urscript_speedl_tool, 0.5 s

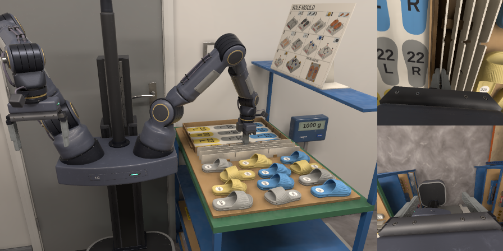R -389 336 735, 0 100 0, -98 0 -18, 110. L 261 599 1283, 0 100 1, 20 1 -98, 2. Base. Camera 642, 0 36 93, 100 0 0

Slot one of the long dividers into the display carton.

speedl(in_tool([0.000, 0.000, 0.000, 0.00, 0.00, 0.00]), a=5) # right
rq_move(0) # right
speedl(in_tool([0.000, -0.021, -0.087, 0.00, 0.00, 0.00]), a=5) # left
rq_move(248) # left
set_base([0.000, 0.000, 0.000])
